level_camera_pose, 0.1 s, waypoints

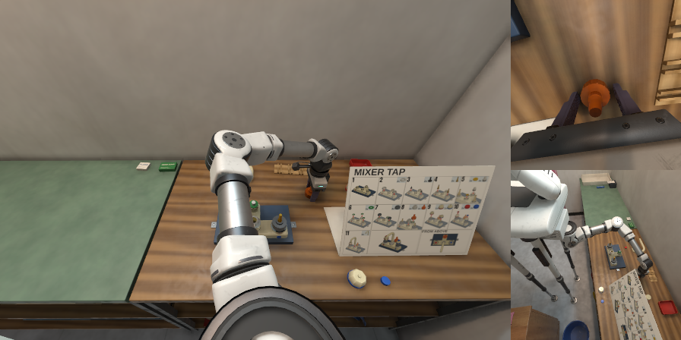R 233 631 508, -1 100 1, -1 -1 100, 61. Base. Head 11 45. Camera 1446, 0 70 71, 100 0 0
R558658377499600501499499600061 B500500500 E500500

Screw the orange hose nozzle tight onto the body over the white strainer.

R558658377500600501500499600021 E501500
